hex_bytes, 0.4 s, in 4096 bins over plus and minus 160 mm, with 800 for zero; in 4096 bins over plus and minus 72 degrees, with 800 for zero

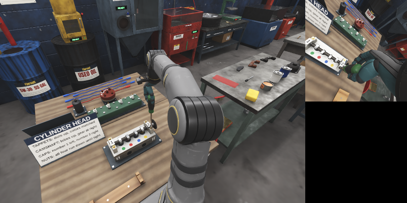R -9 447 523, 15 93 -34, -37 37 85, 26, tips 12 20 104, 21 59 105, 5 60 106. Base. Camera 754, 0 65 76, 100 0 0

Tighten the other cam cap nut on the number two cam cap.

7F47FD8008069ABBF6DA6800800800800800800800800800800800800
